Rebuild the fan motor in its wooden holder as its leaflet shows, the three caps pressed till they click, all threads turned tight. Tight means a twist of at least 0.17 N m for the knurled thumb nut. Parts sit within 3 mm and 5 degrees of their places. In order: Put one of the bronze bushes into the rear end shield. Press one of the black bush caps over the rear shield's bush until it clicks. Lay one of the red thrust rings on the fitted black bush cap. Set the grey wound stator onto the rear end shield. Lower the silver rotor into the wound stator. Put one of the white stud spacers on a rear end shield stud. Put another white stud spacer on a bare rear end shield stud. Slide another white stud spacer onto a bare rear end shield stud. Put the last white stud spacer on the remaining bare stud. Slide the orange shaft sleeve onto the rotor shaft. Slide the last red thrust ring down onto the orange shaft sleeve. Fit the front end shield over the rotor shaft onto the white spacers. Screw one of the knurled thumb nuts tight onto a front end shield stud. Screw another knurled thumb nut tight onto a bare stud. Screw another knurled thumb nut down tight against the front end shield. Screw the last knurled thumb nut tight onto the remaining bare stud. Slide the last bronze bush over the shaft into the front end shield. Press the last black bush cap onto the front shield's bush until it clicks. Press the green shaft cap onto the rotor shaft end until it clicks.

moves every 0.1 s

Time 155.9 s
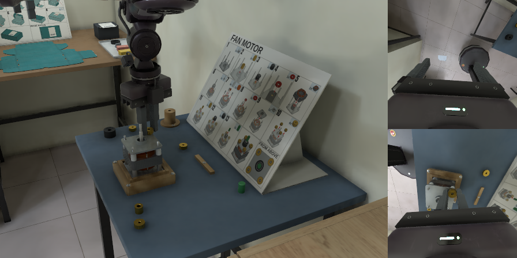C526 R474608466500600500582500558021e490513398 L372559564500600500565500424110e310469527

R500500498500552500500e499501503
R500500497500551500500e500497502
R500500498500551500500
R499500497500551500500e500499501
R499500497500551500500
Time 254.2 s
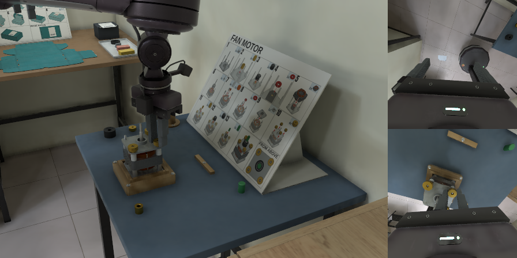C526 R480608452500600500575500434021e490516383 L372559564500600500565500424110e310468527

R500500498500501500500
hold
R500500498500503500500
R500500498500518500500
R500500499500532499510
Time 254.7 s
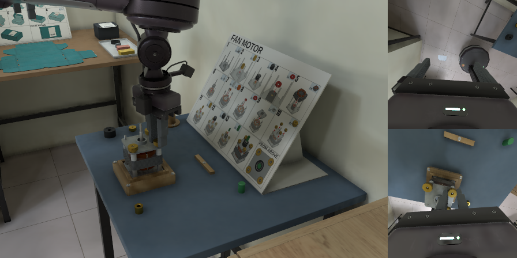C526 R480608452500600500566500425021e490516383 L372559564500600500565500424110e310468527

R500500499500524500506
R500500498500509500500
hold
R499499499
hold
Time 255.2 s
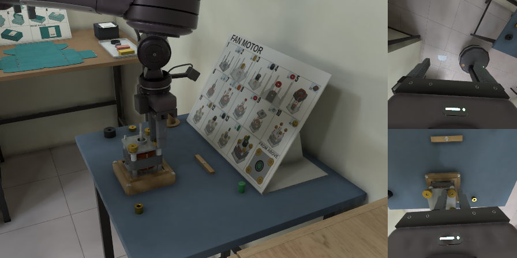C526 R480609452500600500548500412027e490517383 L373559564500600500565500424110e310468527

hold
hold
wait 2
R500491499500497500500
R499483501500493500513e502484503
R496482508500486500500e502478512
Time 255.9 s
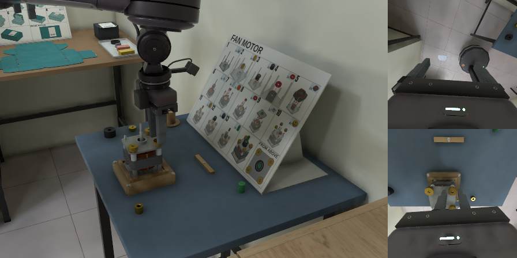C526 R480605452500600500553500415027e490514383 L373559564500600500565500424110e310469527

R492485516500479500500e501475522
R488492527500470500500e499478535
R486499536500463500500e496489543
R483504543500458500500e492496550
R481508545500455500500e488498552
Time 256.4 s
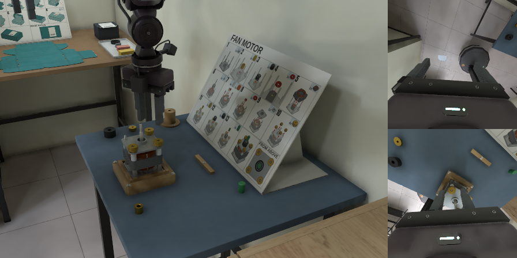C526 R474602469500600500592500460040e489505402 L372559564500600500565500424110e310468527

R480512546500453500500
R481514545500452500500
R482514544500452500500
R482515544501453500500
R482517544501453500500
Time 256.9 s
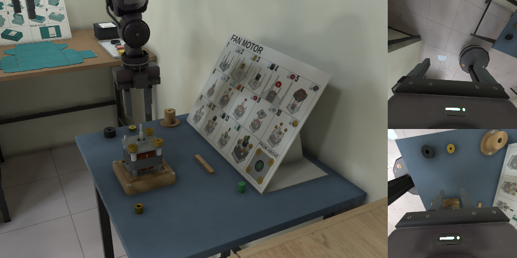C526 R464610495500600499588500548040e477507430 L372559564500600500565500424110e310468527

R483519542501453500500
R484521538501455500500
R487522533501460500500
R491519521501470500500e469524523
R496514510501480499500e481522512
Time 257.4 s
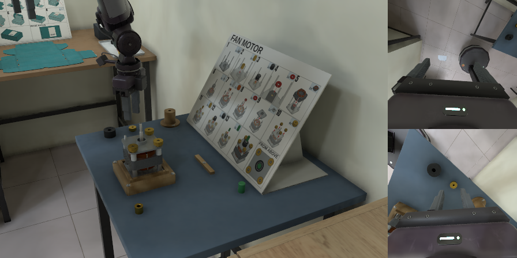C526 R456622515500600500529500596040e457515449 L372559564500600500565500424110e310468527

R499508501500490499500e489513504
hold
R500499498501500500500
hold
hold
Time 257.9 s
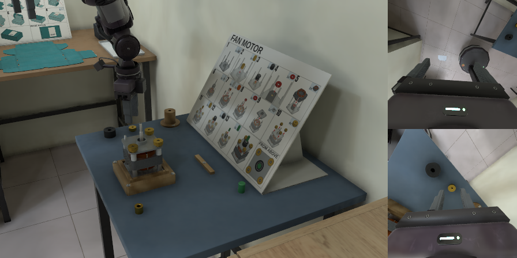C526 R456624516500600500521500598040e456518450 L372559564500600500565500424110e310468527

hold
hold
R500500497
R500500496
hold
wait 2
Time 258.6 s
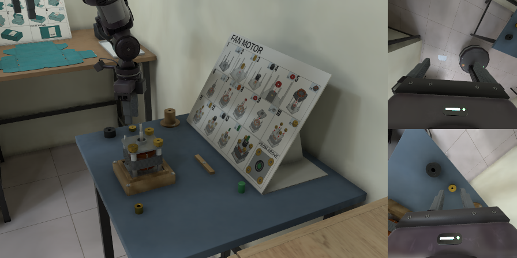C526 R456624516500600500521500598040e456518449 L372559564500600500565500424110e310468527

R500505498
R499511498e492516502
R499514498
R500514497
R499511498
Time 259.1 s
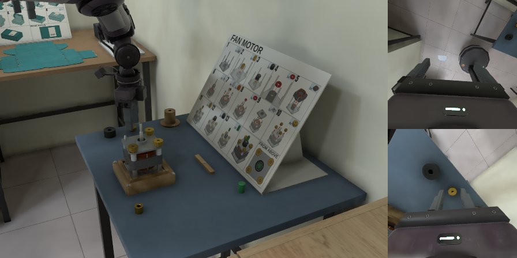C526 R456630516500600500521500598040e454524450 L372559564500600500565500424110e310468527

R499508498500500500500e490514502
hold
hold
hold
R500499498500500500460
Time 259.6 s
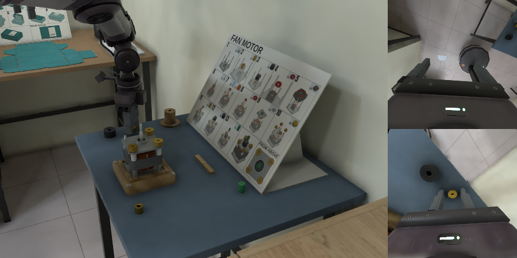C526 R456632516500600500521500598040e452527450 L372559564500600500565500424110e310468527

hold
hold
hold
hold
hold
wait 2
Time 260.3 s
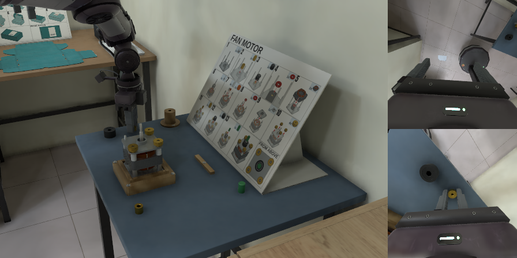C526 R456633516500600500521500598021e452527450 L372559564500600500565500424110e310468527

R500493496500496500500
R500486492500489500500
R501483484500474500500
R502482475500459500500
R502481470500450501500
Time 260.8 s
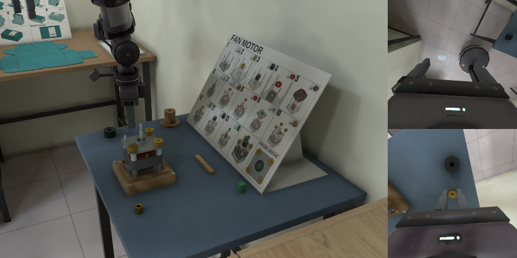C526 R456626510501600500483500598021e462518445 L372559564500600500565500424110e310468527

R502481468500447501500
R502482467500446500500
R503482467499446500500e515471484
R503482467499446500500e515476481
R503483467500446500500e514478480
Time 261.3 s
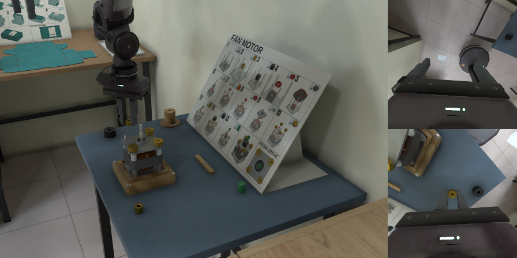C526 R458615491501600500403501526021e473501434 L372559564500600500565500424110e310469527

R503483467500445500500e513480479
R502483467499445500500e513483477
R503483466499446500500e513486475
R503483467499446501500e513489473
R503485467500445501500e512492472
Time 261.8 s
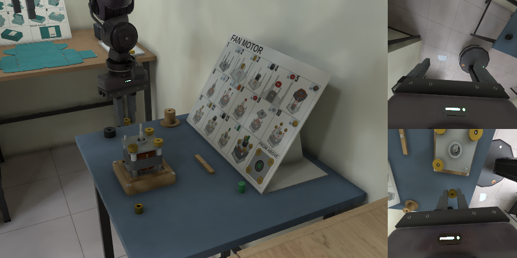C526 R459606473500600500429500429021e481491420 L372559564500600500565500424110e310468527

R503486466500446500500e511494471
R503489467500449500500e510497471
R502493471500455500500e506495477
R502500480500468500500
R501506490499481500500
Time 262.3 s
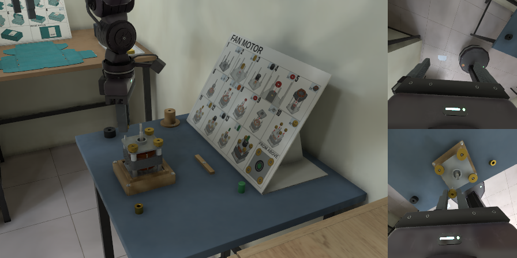C526 R460603459500600500501500400021e485487406 L372559564500600500565500424110e310468527

R500506496499491500500
hold
hold
hold
R500502499
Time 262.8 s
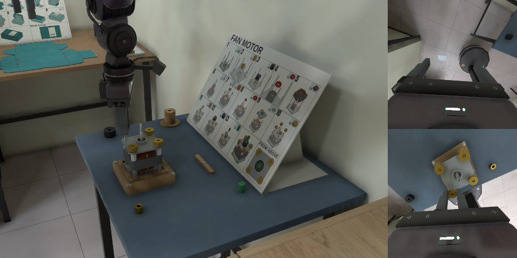C526 R460604459500600499505499400021e485488406 L372559564500600500565500424110e310468527

R500505500
R500505499
R500504499
R500505499
R500506498501500500500
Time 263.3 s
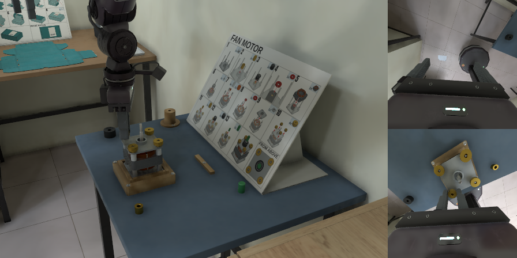C526 R461608459500600500505500400021e485490408 L372559564500600500565500424110e310468527

R500504498
hold
hold
hold
R500501499500522500500
R500501499500544500500e508523490
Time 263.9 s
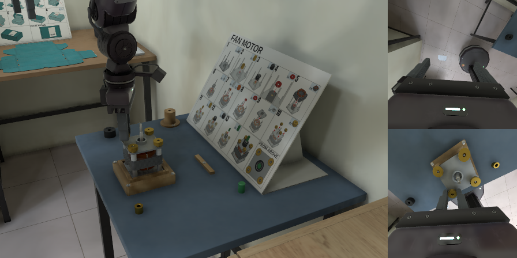C526 R461608459500600500492500400021e486491407 L372559564500600500565500424110e310468527

R500501499500551500500
R500501499501552500500
R500501499501552500500
R500501499500552500500
R500501499500552500500
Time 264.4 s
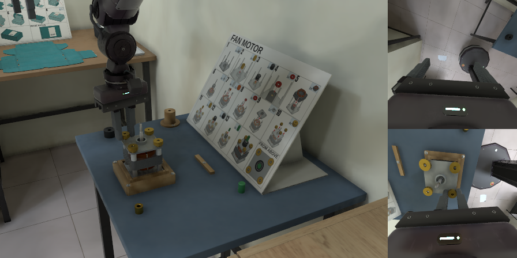C526 R460608459500600500413500450021e489501402 L372559564500600500565500424110e310468527

R500501499501552500500e501511497
R500501499501552500500
R500501499500553500500
R501501499500552500500
R501501499500552500500e500504499 Le503499502
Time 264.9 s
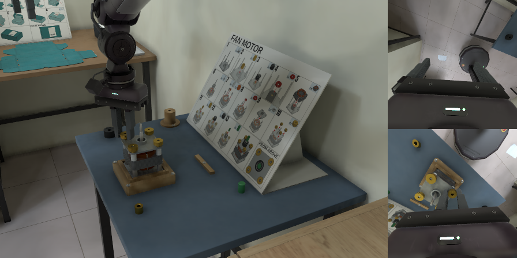C526 R460608459500600500410500545021e490507399 L372559564500600500565500424110e310469527

R501501499500552500500
R501501499500552500500
R501501499501553500500e500508498
R501501499501553499500
R501501499500552499500
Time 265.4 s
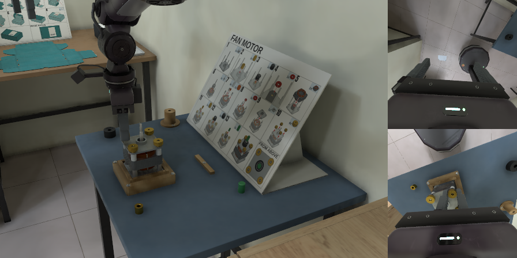C526 R460608459500600500488500599021e490510398 L372559564500600500565500424110e310469527

R501501499500552500500
R501501498500552500500
R501501498500552500500e500502500
R501501498500552500500e500497502
R501501498500552500500e500497502
